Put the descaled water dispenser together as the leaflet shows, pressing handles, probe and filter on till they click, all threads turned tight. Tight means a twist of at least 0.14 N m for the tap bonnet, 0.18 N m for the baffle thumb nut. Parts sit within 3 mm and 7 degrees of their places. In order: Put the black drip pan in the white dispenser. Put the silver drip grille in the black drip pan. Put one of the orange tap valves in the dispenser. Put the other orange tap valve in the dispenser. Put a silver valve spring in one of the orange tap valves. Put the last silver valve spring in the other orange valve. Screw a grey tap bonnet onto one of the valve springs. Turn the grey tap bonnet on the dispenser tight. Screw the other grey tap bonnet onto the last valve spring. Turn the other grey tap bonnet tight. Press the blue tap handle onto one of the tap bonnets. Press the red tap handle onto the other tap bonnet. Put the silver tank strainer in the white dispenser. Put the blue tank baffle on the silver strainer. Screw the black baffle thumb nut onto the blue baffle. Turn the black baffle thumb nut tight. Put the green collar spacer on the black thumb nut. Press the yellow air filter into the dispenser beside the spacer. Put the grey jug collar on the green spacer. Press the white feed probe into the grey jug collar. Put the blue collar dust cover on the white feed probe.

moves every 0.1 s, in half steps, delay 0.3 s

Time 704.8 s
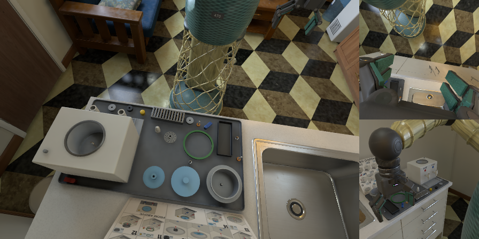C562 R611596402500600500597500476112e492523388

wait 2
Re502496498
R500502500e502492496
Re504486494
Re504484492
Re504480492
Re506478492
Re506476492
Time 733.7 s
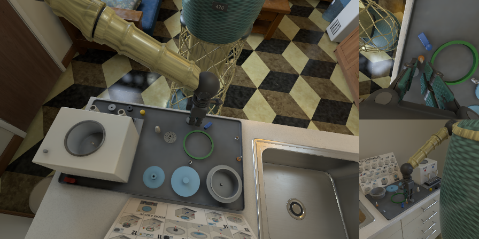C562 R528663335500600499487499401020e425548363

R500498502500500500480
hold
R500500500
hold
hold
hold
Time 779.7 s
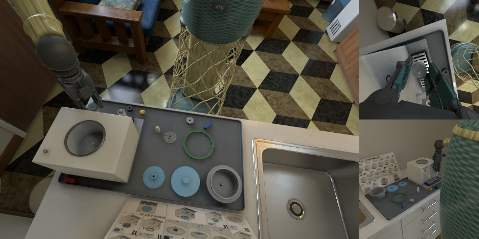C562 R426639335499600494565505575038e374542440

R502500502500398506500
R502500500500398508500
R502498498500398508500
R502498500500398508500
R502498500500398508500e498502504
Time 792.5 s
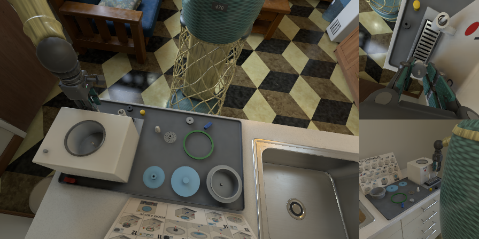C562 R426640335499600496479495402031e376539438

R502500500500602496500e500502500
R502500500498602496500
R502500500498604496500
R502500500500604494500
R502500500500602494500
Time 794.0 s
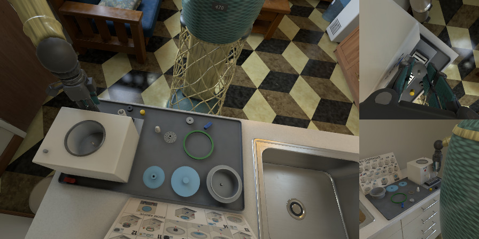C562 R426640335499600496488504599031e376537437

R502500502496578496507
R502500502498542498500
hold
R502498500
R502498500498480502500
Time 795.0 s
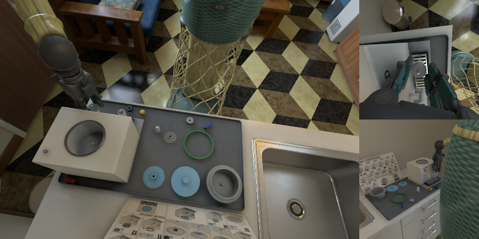C562 R426640335499600492542507591038e376536439

R502500502500398508500
R502500502500398506500
R502500500502398506500
R500498500502398508500e500504498
R502498500500398508500
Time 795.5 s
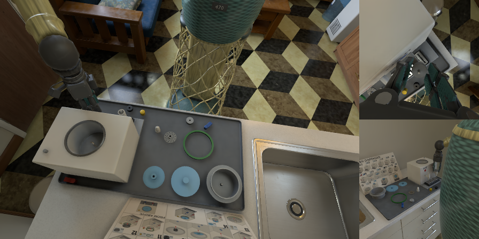C562 R426640335499600492440506580038e376537439

R502500500500398508500
R502498500500396508500
R502498500500396508500
R502500500500398508500e498506502
R500500500502398508500
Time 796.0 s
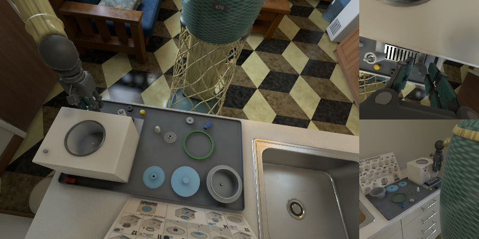C562 R426640335499600492400498496038e376537439

R500500500502398508500
R502498500500398506500
R502498500500398506500
R502498500500398508500e498508502
R502500500502398508500
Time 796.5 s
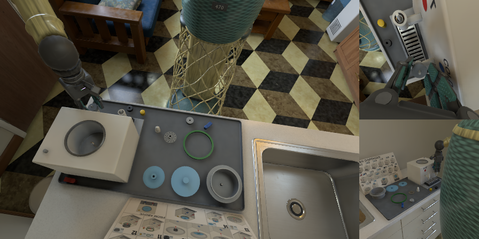C562 R426640335499600492447492416038e375538439

R500500500504400506500
R500498500504418506490
R502498500502456504500
hold
hold
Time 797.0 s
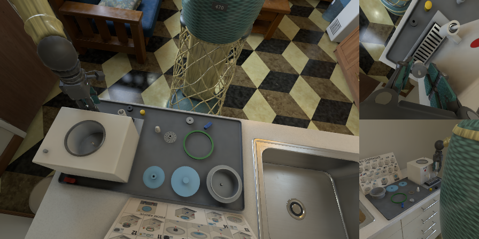C562 R426640335499600493534494406038e375538439

R502500500500516498500
R502500500502556496500
R502500500502590496500
R502500500502600496500
R502500500500602494500e500502500
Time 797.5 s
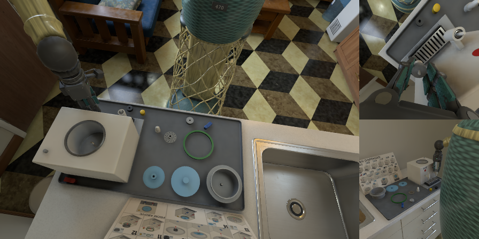C562 R426640335499600494521495402031e376537438

R502500500500602494500
R502500500500602496500
R502500500500604496500
R502500500500604496500e498504502
R502500500500602496500
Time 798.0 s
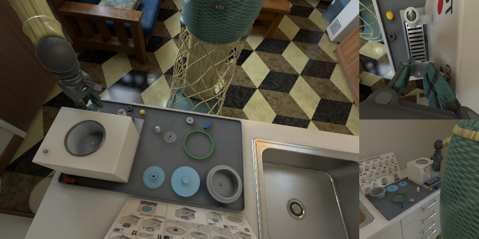C562 R426640335499600495432496426031e376536437

R502500500500602494500
R502500500500602494500
R502500500500602496500
R502500500498604496500
R502500500498604496500
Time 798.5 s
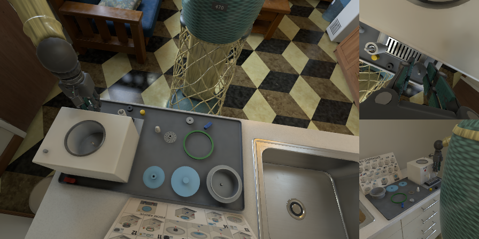C562 R426640335499600495401500514031e377536437

R502498500500604494500e500500500
R504498502500606496500
R502498500498594496500
R504498502496578496500
R502498502496552498500
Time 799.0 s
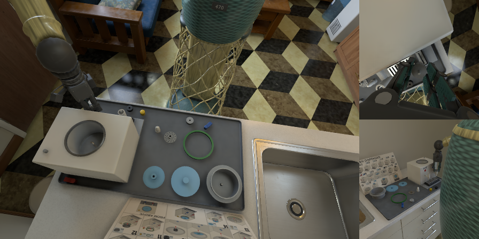C562 R426640335499600495455504589032e377534436

R502498502498524498500
R504500502500508498500
hold
hold
R504500500500516500500
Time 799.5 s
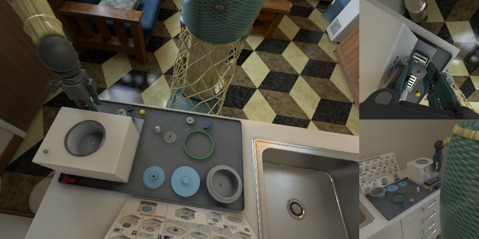C562 R426640335499600493493507600032e377534437

R504500500500530498500
R502500500500522498500
hold
R502498502500502500500
hold
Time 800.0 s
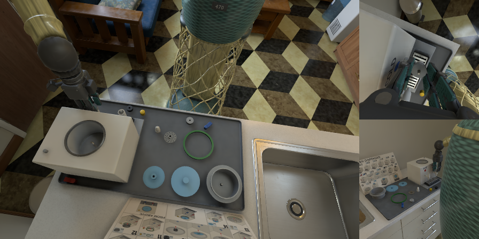C562 R426640335499600494507506600031e377534437

R502498502500504500500
R502498500500516500500
R502498500500528498500e498506502
R502500500500522498500
hold
hold
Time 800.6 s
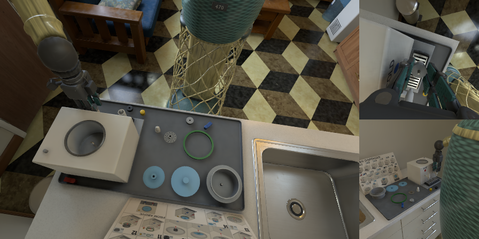C562 R426640335499600494515506599032e377533437

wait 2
R502500502500502500510
R502500502500502500506
hold
R502498500
R502486500
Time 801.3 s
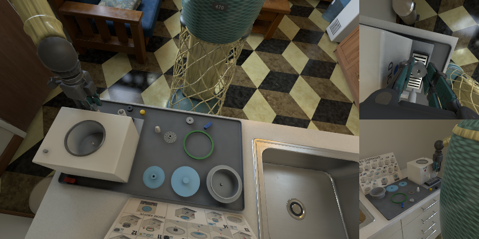C562 R426640335499600494520506598038e377534437

R502466500
R508458502500496500500
R520464503500490500500
R544476503500476500508
R572488502502458500500
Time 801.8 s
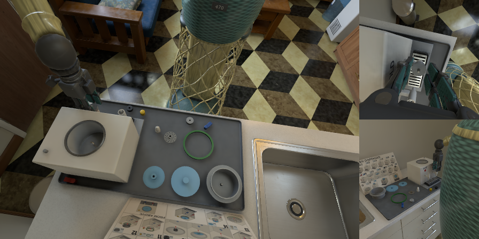C562 R426636335499600494521506598038e377532439

R596494499502444500500
R608498495502436502500
R612506497502432502500e532486423
R610514497502430500500
R608524499502430500500
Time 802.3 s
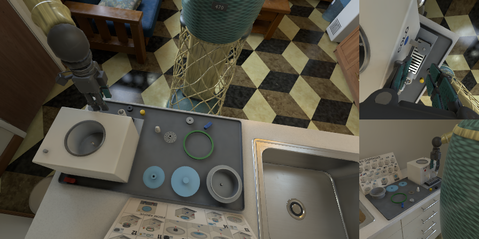C562 R444631336501600495485505599046e381527428

R606532501502430500500
R606540505502432500500
R604542505500432500500e549514412
R602544505500432502500e553518410
R600546507500432502500
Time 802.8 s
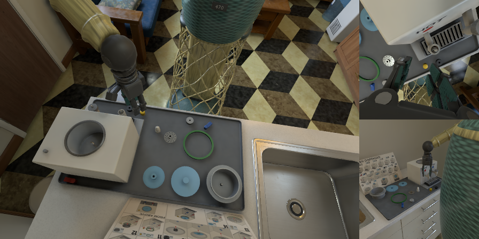C562 R474638336501600498427502569046e393525405

R602546505500438500500
R602548507500450500500
R598546507500468500500
R594544505500486500500
R578538506
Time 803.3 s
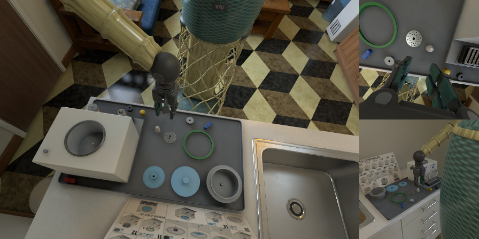C562 R502650337500600499401500514046e411530380

R558526504e541526461
R534514503
hold
hold
R500500500
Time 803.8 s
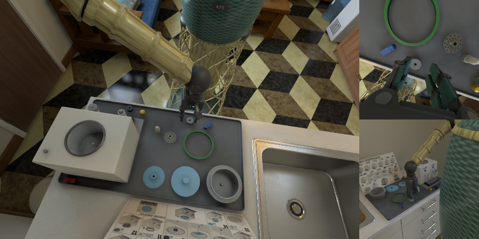C562 R523660339499600499400499504046e426536365

hold
hold
hold
R498500500
hold
hold
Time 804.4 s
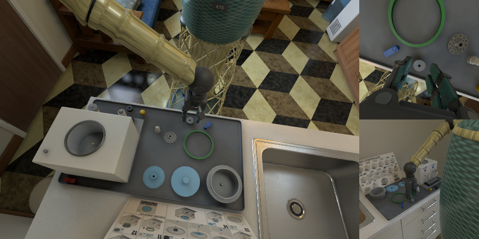C562 R524661339500600499400500504046e426537365

hold
R500514500
R500526502
R500530502
R500528500
R500524500
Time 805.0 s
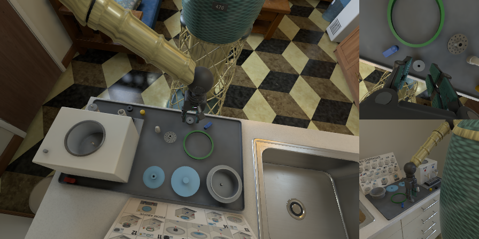C562 R523663339500600499400500504046e427538365

R500520500
hold
R502504502
R502500502
R500500500500500500460
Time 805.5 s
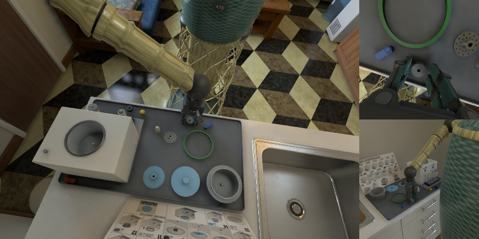C562 R523670339500600499400500504046e428542363

R500498500500500500460
R500500500500500500461
hold
hold
hold
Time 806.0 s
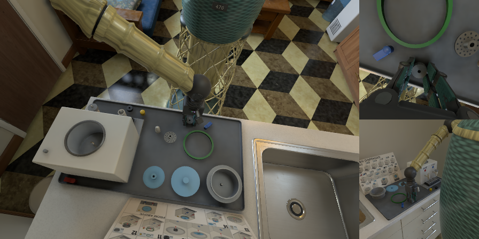C562 R523670339500600499400500504031e428542363

R498480500500496500500
R490462500500488500500
R468454497500466500500
R446456496500442500500
R430454494502428500500e444466556
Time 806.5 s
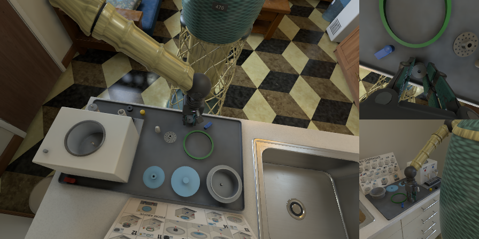C562 R522666339500600499400500500031e426539365

R426454496502422500500
R426454496500420500500
R428454494500420500500
R428454492500420502500
R426456492500420502500e448486566
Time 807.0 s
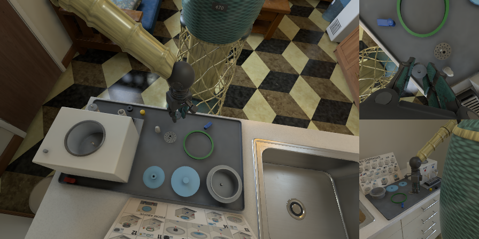C562 R504653338500600499421500439031e412529380

R426456494500420502500
R426458494500420500500
R426460492502420500500
R428464492502420502500
R428466490500420502500
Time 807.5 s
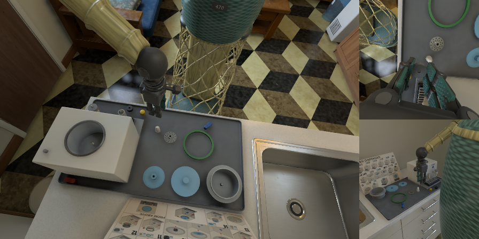C562 R485642336500600498477499403031e400526395

R426474490500420502500e464514557
R424480488500420500500
R428488486500426500500
R444494486500440502500
R464500491500458502500
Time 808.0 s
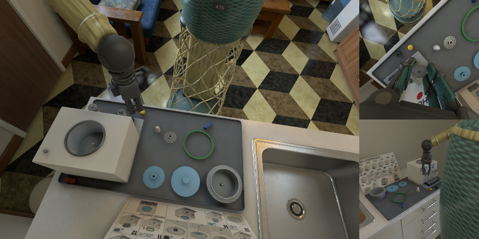C562 R463633333501600499556499417031e387528415

R486502496
R498500500
hold
R502500500500498500500
hold
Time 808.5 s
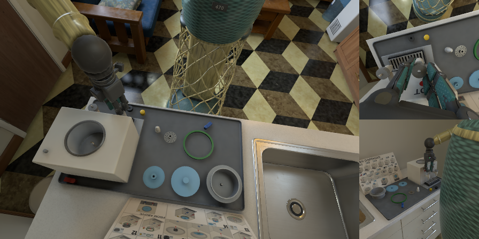C562 R453632331500600500579500439031e384530420

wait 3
R502498500
hold
hold
R502512500
R502526500
R502528500498500500500
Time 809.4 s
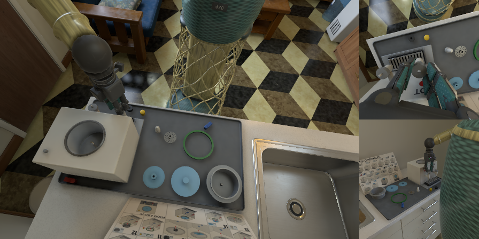C562 R454632331500600500580500439031e384530420

R502522500
R502516502
R502510502
R502506500
hold
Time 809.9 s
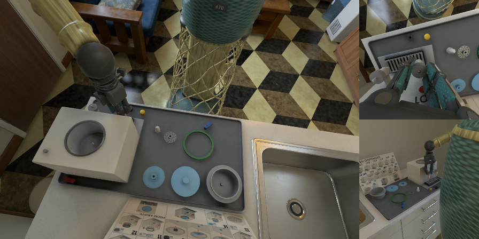C562 R454638331500600499579499439031e384531418

R502500500
hold
R502500500500502500508
R502500500496502500500
R502500502492506502500
R502500502494542500500
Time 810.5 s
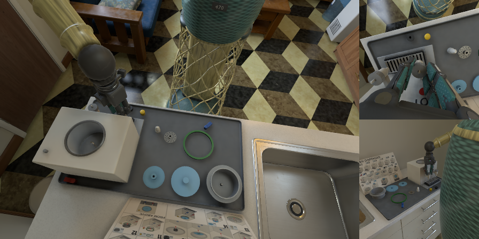C562 R454639331500600499579499439031e384532417

R502500500498580496500
R502500500498598494500e498500504
R502500500498602494500
R502500500498600494500
R502500500498600496500e498502502
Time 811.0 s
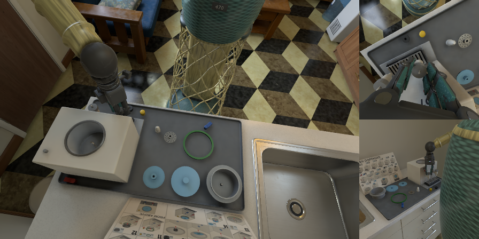C562 R454639331499600496557497418031e384531418

R502500500498600496500
R502500500498600496500
R502500500498602496500
R502500500498602496500
R502500500498600496500e500500502
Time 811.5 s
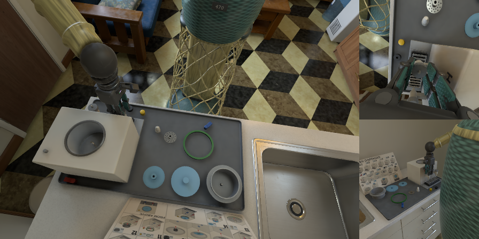C562 R454639331499600496458496409031e385530418

R502500500498600496500
R502500500498600494500
R502500500500600494500
R502500500500602494500
R502500500500602494500e500500500
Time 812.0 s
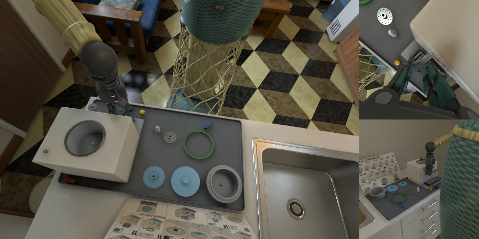C562 R454639331499600495402498482031e385529418

R502500500500600494500
R502500500500600494500
R502500500498602494500
R502500500498602496500e500498502
R502500500498600496500
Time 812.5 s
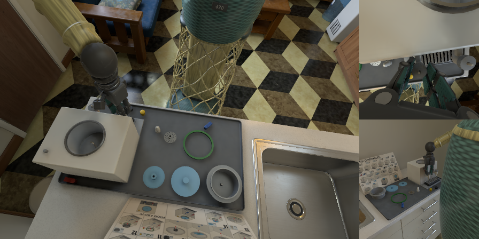C562 R454640331499600496428502570031e386527417

R502500500498600494500
R502500500496598494500
R502500500496592496510e498498504
R502500500496560498506
hold
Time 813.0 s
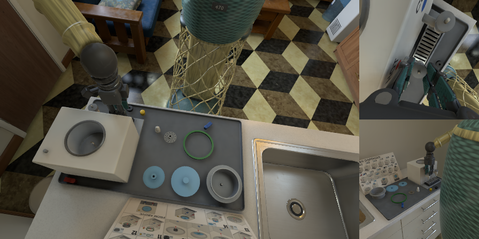C562 R454640331499600495515505599031e387526417

R502498502500504500500
R502498502500496500500
R502498500498460502500
R500500500498420506500
R500500500498402508500
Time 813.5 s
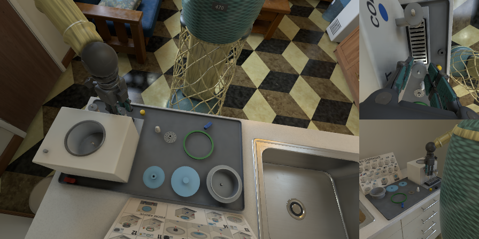C562 R454640331499600494549506587038e386526417

R500498500500398508500
R502498500500398506500e494508506
R502500500500398506500
R500500500500398508500
R500500500500398508500
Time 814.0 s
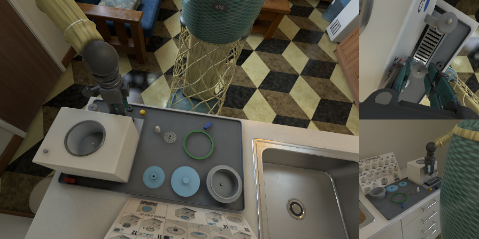C562 R454640331499600492482508598038e386526418

R502500500502398508500e496506502
R502500500502398508500
R500500500500398508500
R500498500500398508500
R502498500500398508500
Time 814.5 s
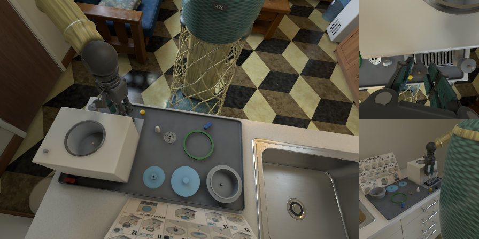C562 R454640331499600492405501532038e385528418

R502498500500398506500e496508504
R502500500502398508500
R500500500502398508500
R502498500500398508500
R502498500500398506500
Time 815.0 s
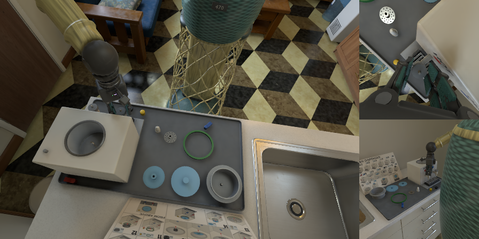C562 R454639331499600492414495449038e385528419

R502498500500398508500e496510502
R500500500500398508500
R500502500502398508500
R500500500502398508500
R502498500500398508500
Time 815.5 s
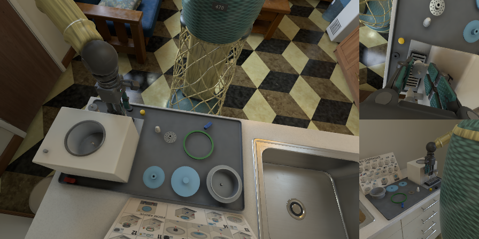C562 R454639331499600491503491400038e384529419

R502500502500398508500
R502500502502398508500e498506500
R502500500502398508500
R500500500500398508500
R500498500502400506500
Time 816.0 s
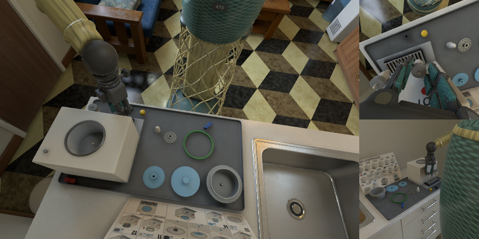C562 R454640331499600491579496438038e384529419

R502498500504402506500
R502500500504420506500
R502500500502458504500
hold
hold
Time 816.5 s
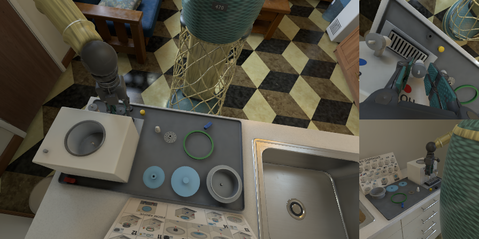C562 R454639331499600493594503535038e385529419

R500500500500502500491
hold
hold
hold
R502500500500504500500
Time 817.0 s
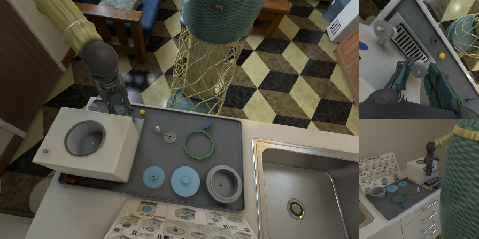C562 R454640331499600494589504545032e385529418

R502500500500538498500
R502500498502578496500e500502498
R502500498502598494500
R502500500500602494500
R502500500500602494500
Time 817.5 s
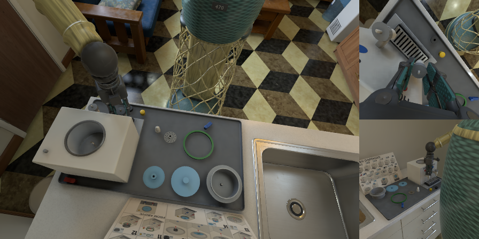C562 R454640331499600494596503526031e385529418

R502500500500604494500
R502500500498604496500e500500500
R502500500498602496500
R502500500498602494500
R502500500498602494500
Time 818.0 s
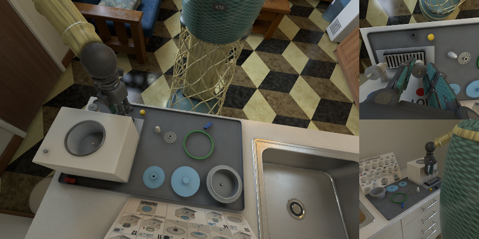C562 R454640331499600496576498436031e386528417

R502500500498602494500
R502500500498602494500
R502500500498602496500
R502500500498602496500e500500500
R502500500498604496500
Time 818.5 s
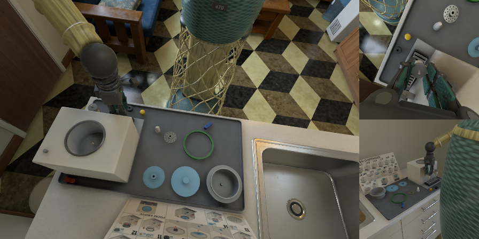C562 R454640331499600496491495401031e387526417

R502500500498604494500
R502500500500602494500
R502500500500602496500
R502500500500602496500
R502500500500602494500
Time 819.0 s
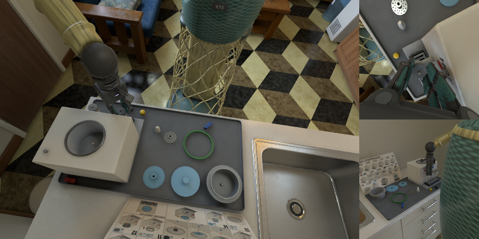C562 R454640331499600495413497452031e387524416

R502500500498602494500e502496500
R502500500498602496500
R502500500500604494500
R502500500500604494500
R502500500498602494500e502494502
